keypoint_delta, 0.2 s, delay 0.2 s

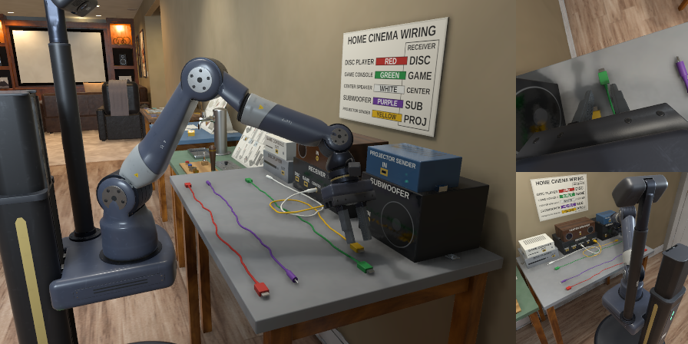R 220 359 763, 18 87 -46, -93 0 -37, 33. Base. Camera 420, 0 26 96, 100 1 0

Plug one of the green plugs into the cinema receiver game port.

R503497479499499498499498499
